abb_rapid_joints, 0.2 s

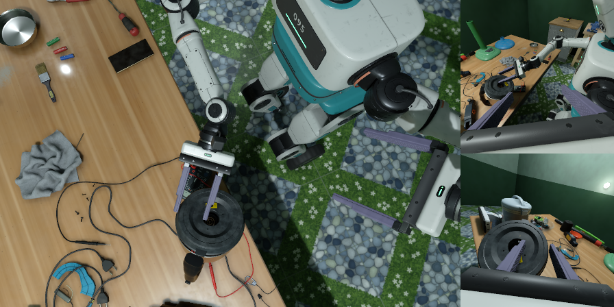R joints 80 -1 -93 86 -164 44 66, 555 257 269, 65 68 -34, 74 -66 12, 64. L joints 83 124 -38 115 -22 93 -31, 221 339 499, 39 -67 -63, -79 -59 13, 128. Torso joints 321. Camera 488 330 1132, -10 -18 -98, -90 44 0
T_ROB_R: MoveAbsJ [79.9,-0.9,-93.1,86.0,-164.4,43.6,66.1], vmax, fine, tool0;
T_ROB_R: g_MoveTo 63.7;
T_ROB_L: MoveAbsJ [83.0,124.3,-38.4,115.4,-21.7,93.3,-31.4], vmax, fine, tool0;
T_ROB_L: g_MoveTo 128.0;
Set_torso [320.9];

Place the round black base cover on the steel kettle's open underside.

T_ROB_R: MoveAbsJ [82.4,-1.4,-96.2,85.1,-163.9,42.1,69.5], vmax, fine, tool0;
T_ROB_R: g_MoveTo 47.7;
T_ROB_L: MoveAbsJ [83.1,124.4,-38.6,115.5,-21.7,93.3,-31.5], vmax, fine, tool0;
